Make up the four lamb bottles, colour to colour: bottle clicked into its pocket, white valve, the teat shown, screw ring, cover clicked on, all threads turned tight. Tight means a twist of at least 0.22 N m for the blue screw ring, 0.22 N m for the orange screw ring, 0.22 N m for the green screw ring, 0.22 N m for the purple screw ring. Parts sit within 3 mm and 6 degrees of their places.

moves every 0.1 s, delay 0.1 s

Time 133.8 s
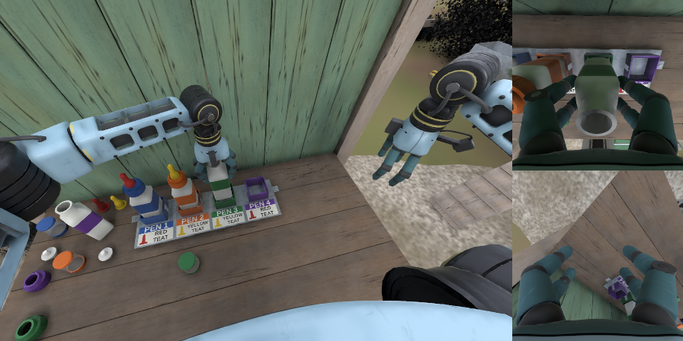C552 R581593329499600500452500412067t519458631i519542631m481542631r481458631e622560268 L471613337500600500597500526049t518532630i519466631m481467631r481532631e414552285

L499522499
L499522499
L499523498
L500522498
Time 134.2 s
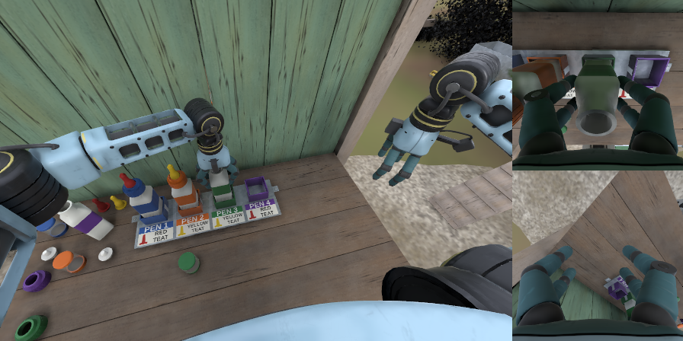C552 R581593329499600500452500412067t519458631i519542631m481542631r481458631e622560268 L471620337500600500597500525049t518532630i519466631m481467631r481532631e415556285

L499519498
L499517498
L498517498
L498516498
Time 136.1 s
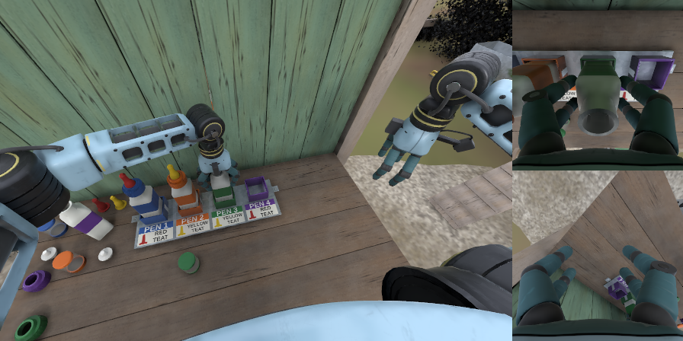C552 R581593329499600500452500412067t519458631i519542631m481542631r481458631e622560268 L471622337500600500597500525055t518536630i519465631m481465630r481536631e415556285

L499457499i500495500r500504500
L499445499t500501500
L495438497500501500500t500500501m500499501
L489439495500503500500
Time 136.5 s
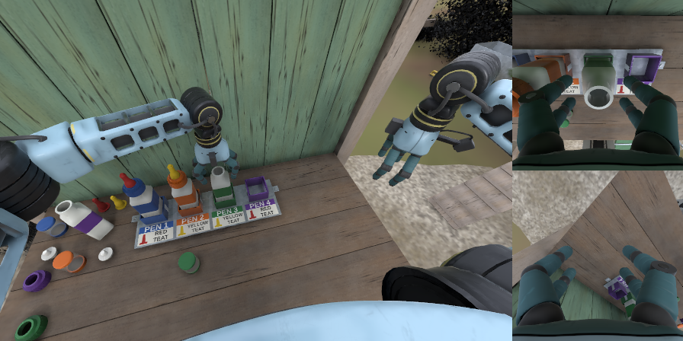C552 R581593329499600500452500412067t519458631i519542631m481542631r481458631e622560268 L471608337500600501597500525068t518542630i519458631m481458630r481542631e414548285

L478446492499505500500
L467454490499508500500
L452464486499511500500
L440474482500514500500
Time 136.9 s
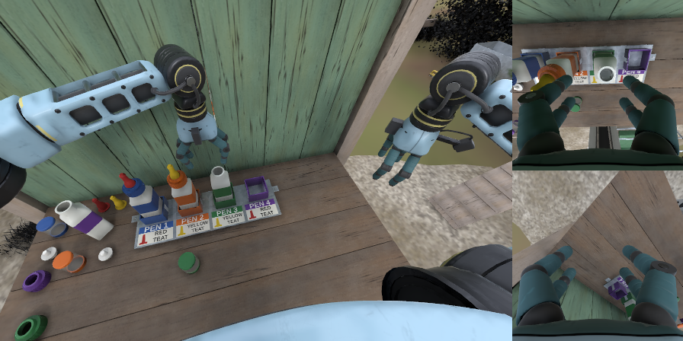C552 R581593329499600500452500412067t519458631i519542631m481542631r481458631e622560268 L465592335500600500598500520068t518542631i519458631m481458631r481542631e409543282

L431484479500515501500
L426494478499516501500
L424500477499516501500
L424505477499516500500
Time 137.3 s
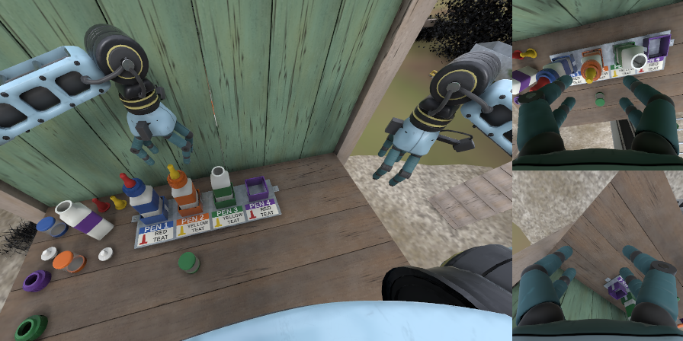C552 R581593329499600500452500412067t519458631i519542631m481542631r481458631e622560268 L444585329500600501600500503068t518542631i519458631m481458631r481542631e395541271

L424507477499516500500
L423508477499516501500e470507454
L423508477499516501500e475506455
L424508477500516501500e479505455
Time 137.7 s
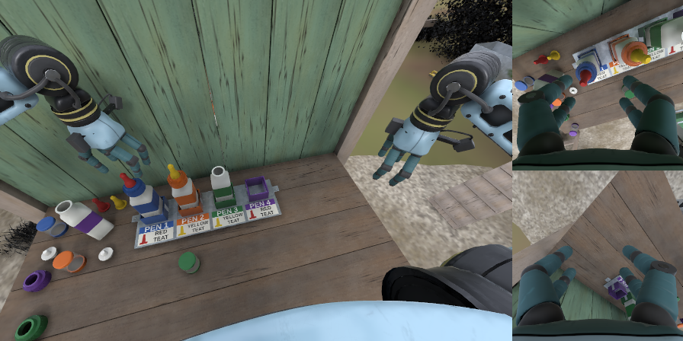C552 R581593329499600500452500412067t519458631i519542631m481542631r481458631e622560268 L419586321500600500599500485068t518542631i519458631m481458631r481542631e382544255

L424509477500516501500e483505457
L425510477500516501500
L430515479499514501500
L439521481499512501500
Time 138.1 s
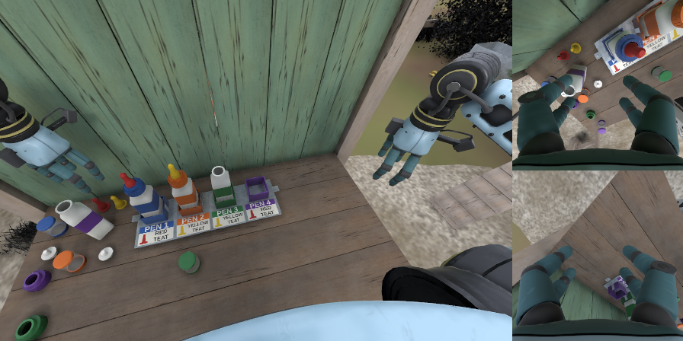C552 R581593329499600500452500412067t519458631i519542631m481542631r481458631e622560268 L394589314500600501594500466068t518542631i519458631m481458631r481542631e376546240

L453528486500509501500
L468532490
L482530494500503501500
L492525496
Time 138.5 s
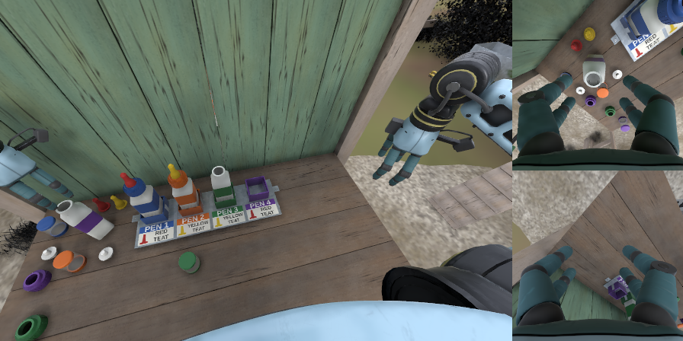C552 R581593329499600500452500412067t519458631i519542631m481542631r481458631e623560268 L377598309500600500590500456068t518542631i519458631m481458631r481542631e374549232

L498516498
hold
hold
L500500499
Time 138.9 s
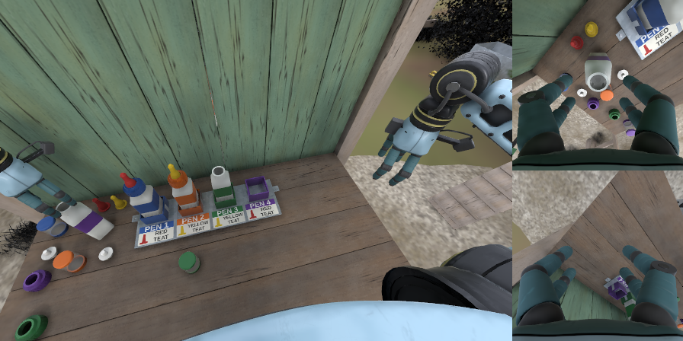C552 R581593329499600500452500412067t519458631i519542631m481542631r481458631e623560268 L375604308499600500589500455068t518542631i519458631m481458631r481542631e374550231

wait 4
L501499499
L502499499
hold
hold
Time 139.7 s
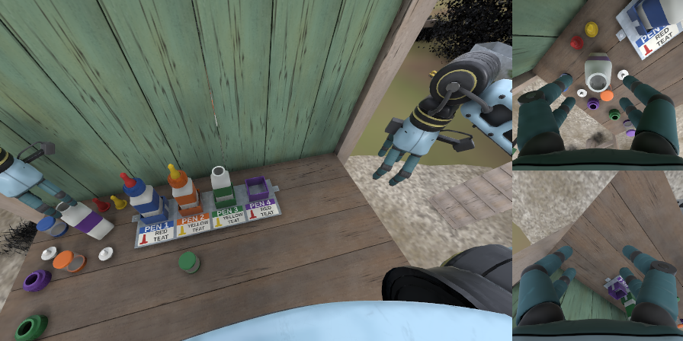C552 R581593329499600500452500412067t519458631i519542631m481542631r481458631e623560268 L375604308499600500589501455068t518542631i519458631m481458631r481542631e374550231

hold
L500512500500500499500
L500525500
L500538499
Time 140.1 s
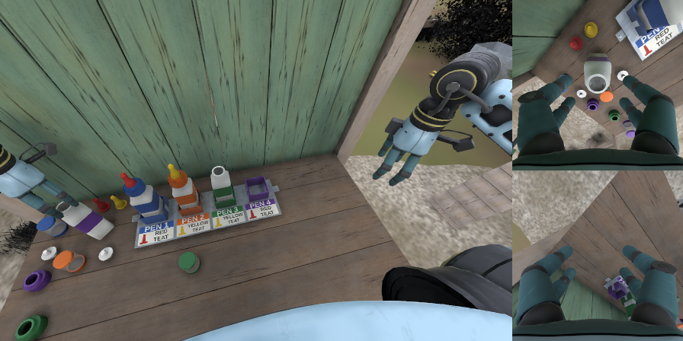C552 R581593329499600500452500412067t519458631i519542631m481542631r481458631e622560268 L375606308500600500589500455068t518542631i519458631m481458631r481542631e374551232

L500545499
L500542498
L501534499
L501520499
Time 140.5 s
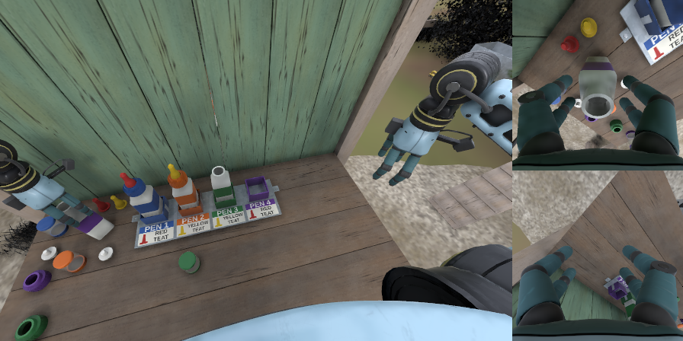C552 R581593329499600500452500412067t519458631i519542631m481542631r481458631e623560268 L375620308500600499589499455068t518542631i519458631m481458631r481542631e374554233

hold
hold
hold
hold
Lt500488500i500512501m500511500r500487501
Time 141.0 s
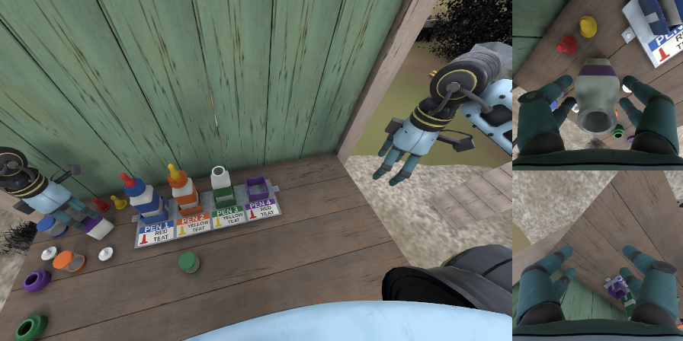C552 R581593329499600500452500412067t519458631i519542631m481542631r481458631e622560268 L375624308500600500589500455068t518542631i519458631m481458631r481542631e375555233

hold
Lt500488500i500512500m500511500r500488500
Lt500499500i500501500m500501500r500499500
Lt500491498i500515497m500515497r500486497
Lt500482495i500530492m500529492r500472492
Lt500475492i500539486m500538487r500463486
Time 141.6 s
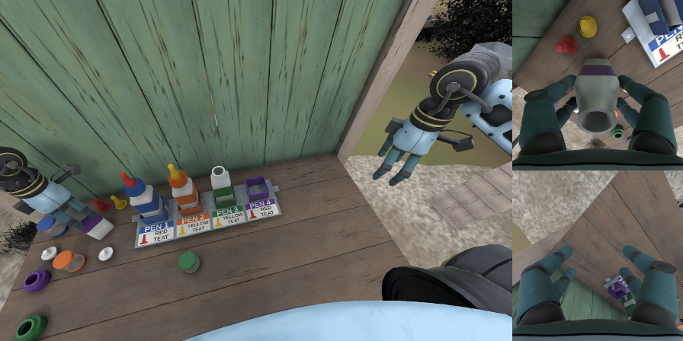C552 R581593329499600500452500412067t519458631i519542631m481542631r481458631e623560268 L375624308500600500589500455051t518533631i519465632m481465631r481533631e375555233

hold
L501494498t500477493r500465487
L502485496
L508476490501499500500
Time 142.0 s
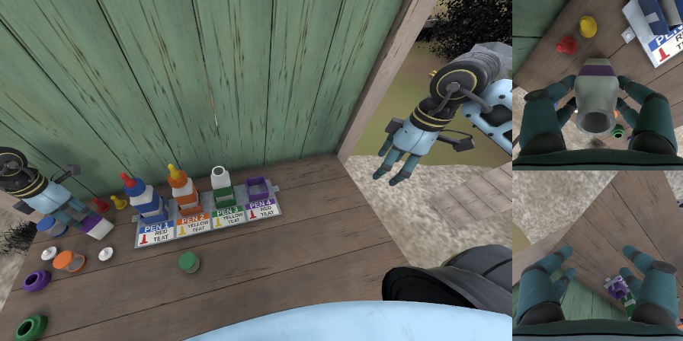C552 R581593329499600500452500412067t519458631i519542631m481542631r481458631e623560268 L375624308500600500589500455049t518531630i519466631m481466631r481531631e375555233

L516472480
L528472470500497500500
L540475462500494500500
L553480461500492500500
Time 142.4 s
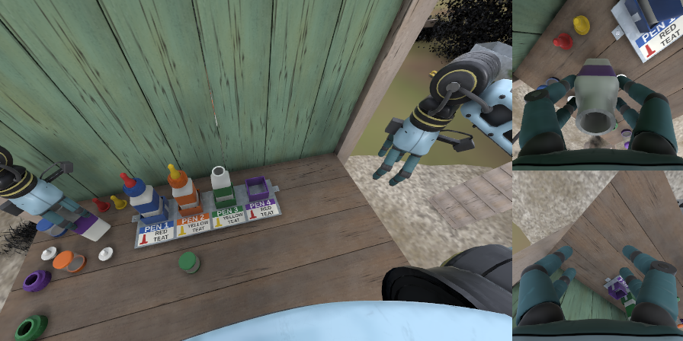C552 R581593329499600500452500412067t519458631i519542631m481542631r481458631e623560268 L380616303500600501590500456049t518531630i519466631m481466631r481531631e374553226

L562484466500490500500
L569489476499489499500
L573492488499488499500e500498522
Re500499500 L575495499499488499500e502498540
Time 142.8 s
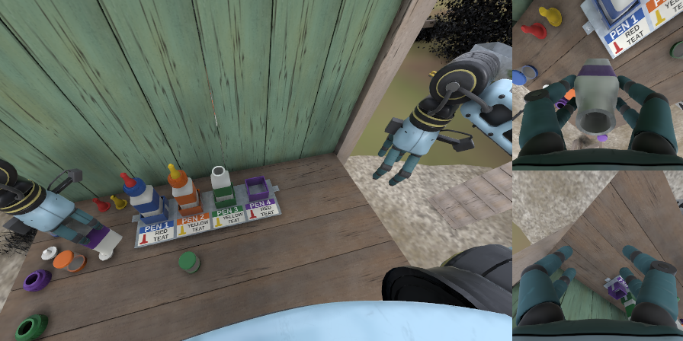C552 R581593329499600500452500412067t519458631i519542631m481542631r481458631e622560269 L399610293499600501594501465049t518531630i519466631m481466631r481531631e373552220

L575495507499488499500e505497554
L575495512499488499500
L575495516500488499500
L575495518500488499500
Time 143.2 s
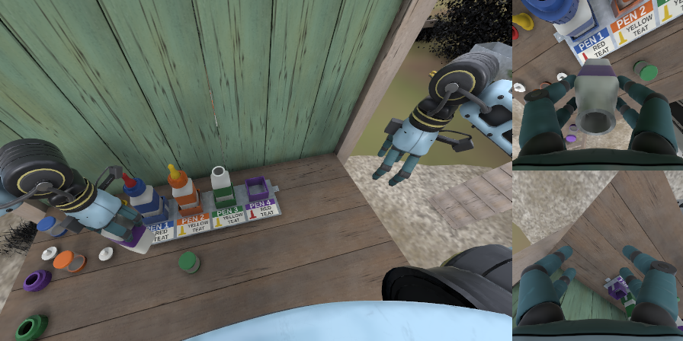C552 R581593329499600500452500412067t519458631i519542631m481542631r481458631e622560268 L427608295499600500598501480049t518531630i519466631m481466631r481531631e376551242

L575495518500488499500
L575495518500488499500
L575495518501488499500
L575495520501488499500
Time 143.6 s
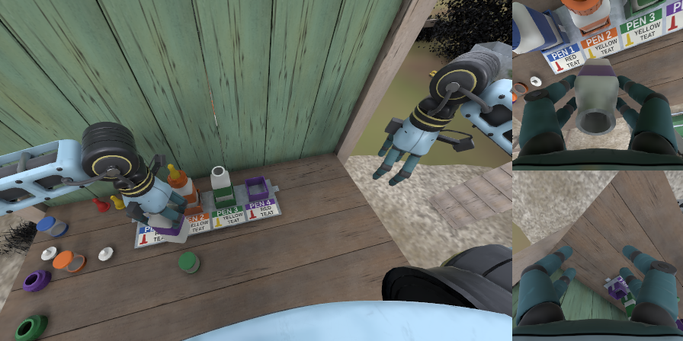C552 R581593329500600500452500412067t519458631i519542631m481542631r481458631e622560268 L448607301499600500600501492049t518531630i519466631m481466631r481531631e385551260

L574495521501488499500e558497553
L573495525501488499500e562496547
L570495530501488499500e565496539
L564496539501488499500
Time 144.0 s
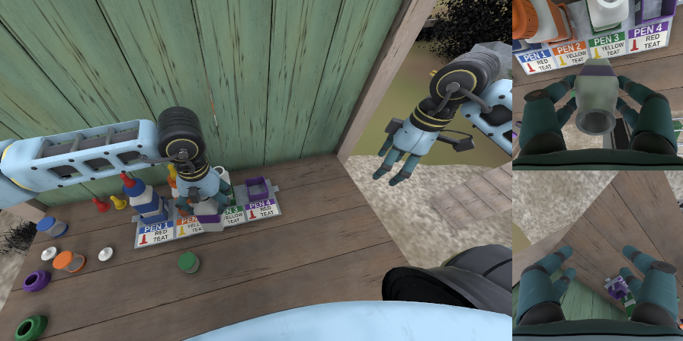C552 R581593329499600500452500412067t519458631i519542631m481542631r481458631e622560268 L475605310499600500600501508049t518531630i519466631m481466631r481531631e408550282

L556496548501488499500
L546497554501489499500
L535498557501491499500
L524501553502494499500
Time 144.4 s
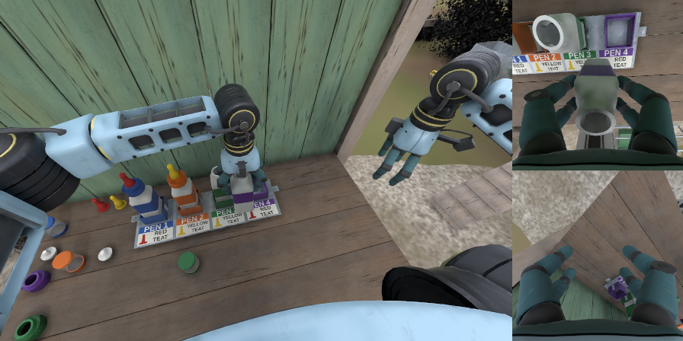C552 R581593329499600500452500412067t519458631i519542631m481542631r481458631e622560268 L492604324499600499598501520049t518531630i519466631m481466631r481531631e425550288

L516503546502496499500
L509507534
L505511521
L502511511
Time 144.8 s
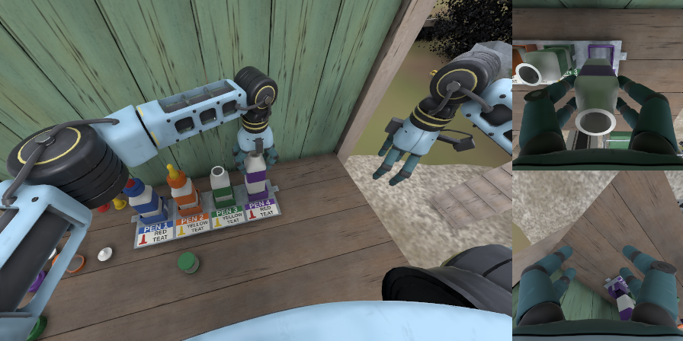C552 R581593329499600500452500412067t519458631i519542631m481542631r481458631e622560268 L498605341499600499597501525049t518531630i519466631m481466631r481531631e440550290

hold
L499503501
hold
hold
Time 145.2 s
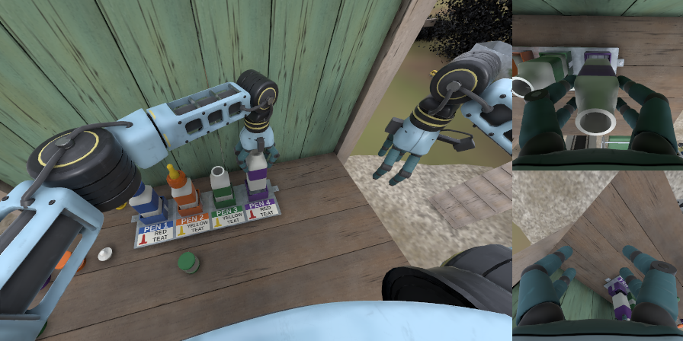C552 R581592329499600500452500412067t519458631i519542631m481542631r481458631e622560268 L499608344500600500597500526049t518531630i519466631m481466631r481531631e444551290

hold
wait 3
L498499498
hold
hold
